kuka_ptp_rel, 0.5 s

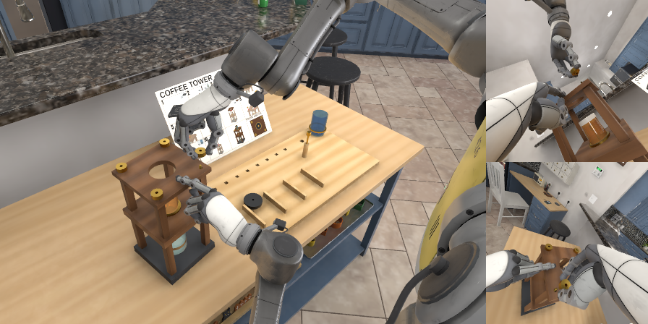R joints 96 48 -101 121 51 -42 69, 591 15 355, 0 0 -100, 71 70 0, 16, tips 16 34 134, 26 65 135, 6 67 136, -12 46 60. L joints 18 29 -64 106 -71 -73 97, 567 89 251, 87 6 -49, -49 -4 -87, 0, tips 27 -85 102, 31 -119 132, 5 -44 70, -11 -40 63. Torso joints 861. Base. Camera 186 463 836, 42 -64 -65, -83 -56 2

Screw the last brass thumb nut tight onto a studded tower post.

R: GRIP(0.1)
R: SET_thumb({thumb_x 1.0, thumb_y 12.0, thumb_z -4.4})
R: SET_index({index_x -0.7, index_y -5.9, index_z -2.3})
R: SET_middle({middle_x 0.3, middle_y -5.1, middle_z -3.1})
L: SET_index({index_x -0.1, index_y 0.0, index_z -0.9})
